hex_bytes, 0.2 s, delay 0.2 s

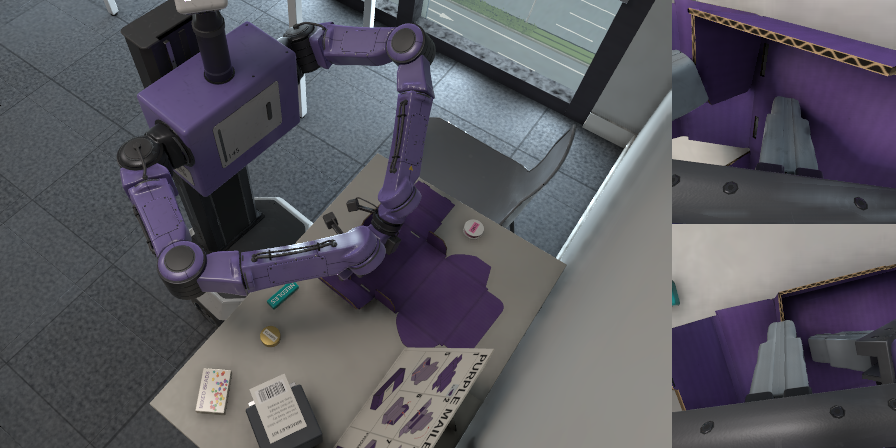R 31 1159 596, -13 92 36, 70 -17 70, 0. L 81 1214 611, -33 86 -39, 57 52 64, 0. Base. Camera 1230, 1 86 52, 100 -1 0

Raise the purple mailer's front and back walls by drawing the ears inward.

6FC8016BA7AB6547A9FFF800800800800800800FFF800800800
